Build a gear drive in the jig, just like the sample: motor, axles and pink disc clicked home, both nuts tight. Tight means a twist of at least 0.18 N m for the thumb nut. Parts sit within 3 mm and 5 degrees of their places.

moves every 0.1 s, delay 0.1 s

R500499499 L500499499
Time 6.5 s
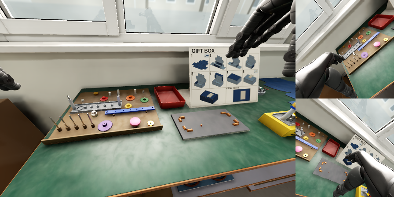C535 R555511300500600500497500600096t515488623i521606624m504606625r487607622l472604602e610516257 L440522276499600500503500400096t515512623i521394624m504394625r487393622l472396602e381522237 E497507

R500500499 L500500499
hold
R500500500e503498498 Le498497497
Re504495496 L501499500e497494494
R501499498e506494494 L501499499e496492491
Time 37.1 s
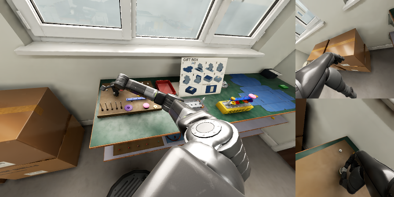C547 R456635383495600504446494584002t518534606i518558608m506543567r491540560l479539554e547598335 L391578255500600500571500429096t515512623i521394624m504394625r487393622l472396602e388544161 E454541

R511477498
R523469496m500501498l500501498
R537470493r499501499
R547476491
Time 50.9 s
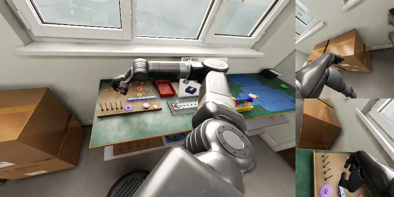C546 R473606355493600503411492545005t518533606i518561608m506543574r490540566l479539559e577552341 L391578255500600500571500429096t515512623i521394624m504394625r487393622l472396602e388544162 E454541

R500532499t500501500i500499500m500500501r499500500l500500501
R501526498t500503499i500496499m500500499r500500499l500500499
R501512499t500499501i500502501m500500501r500500501l500500501
Rt500499501
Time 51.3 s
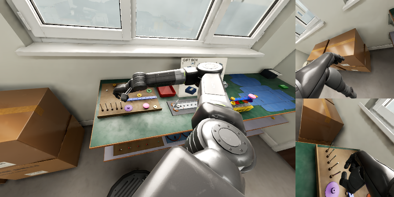C546 R473620355492600504411491546002t518534605i518558607m506543573r490540565l479539559e575556342 L391578255500600500571500429096t515512623i521394624m504394625r487393622l472396602e388544162 E454541

hold
hold
R499505497
R498511496500500499500
R499513496
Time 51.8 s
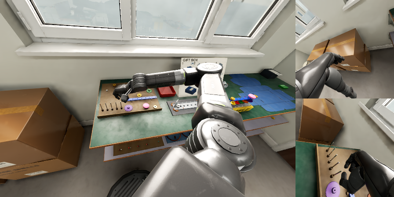C546 R473620355492600504411491546004t518533607i518560608m506543574r490540566l479539560e575556342 L391578255500600500571500429096t515512623i521394624m504394625r487393622l472396602e388544162 E454541

R500510498
R501505499
hold
hold
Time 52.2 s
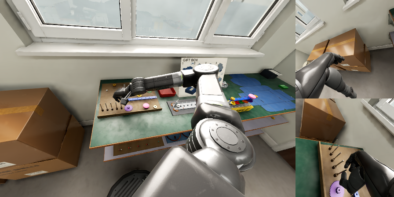C546 R472626353493600504411492546004t518533607i518560608m506543574r490540566l479539560e573558343 L391578255500600500571500429096t515512623i521394624m504394625r487393622l472396602e388544162 E454541

Rt500503500i500498501
Rt500505500i500495501
Ri500495500
Ri501494500
Ri501494499
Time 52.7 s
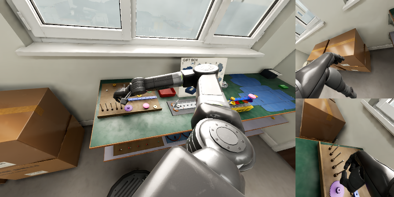C546 R472625353493600504411492546000t518537607i518557608m507543574r490540566l479539560e573558343 L391578255500600500571500429096t515512623i521394624m504394625r487393622l472396602e388544162 E454541

Rt500501500
Rt500500498i500497498l500500499
Rt501507495i501493495m500500498r500500497l500500498
Rt502513491i503489491m500500497l501500497
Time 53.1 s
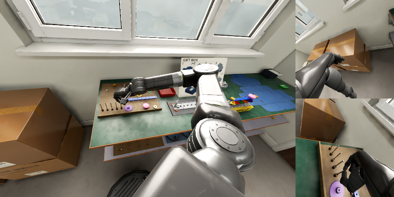C546 R472625353493600504411492546000t517537607i519553608m507543574r490540566l479539560e573558343 L391578255500600500571500429096t515512623i521394624m504394625r487393622l472396602e388544162 E454541

Rt502513492i503489492m500500497r500500497
Rt502515492i503487492m500500497r500500497l501501497
Rm500500497r500500497
Rm500500497r500500497l500500498
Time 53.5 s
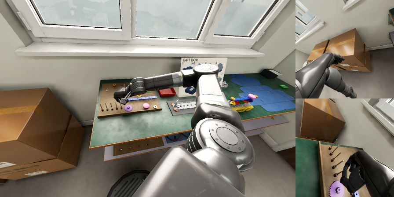C546 R472625353493600504411492546000t518538605i519552607m507543570r490540563l479539557e573558343 L391578255500600500571500429096t515512623i521394624m504394625r487393622l472396602e388544162 E454541

Rm500500497r500500497l500500498
hold
Ri503487491m500500497r500501497l500501498
R500495500
R500490500
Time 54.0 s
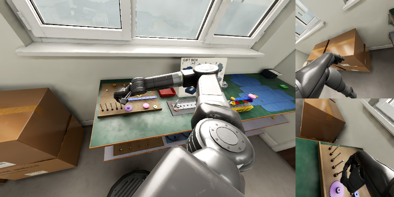C546 R472625353493600504411492546000t518538606i519552608m507544566r490540559l479540553e573558343 L391578255500600500571500429096t515512623i521394624m504394625r487393622l472396602e388544162 E454541

R500483499m500501498r499501499l500501499
R503478499
R515472500
R529469502m500501499r500501499l500501499
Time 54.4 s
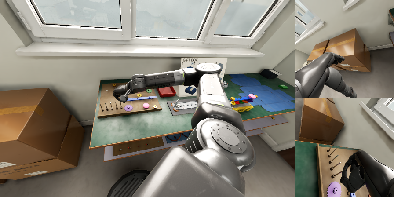C546 R472619354493600504411492545000t518538606i519552608m507544564r490541557l478541552e575556342 L391578255500600500571500429096t515512623i521394624m504394625r487393622l472396602e388544162 E454541

R542474504
R550483505
R554489505
R553491505
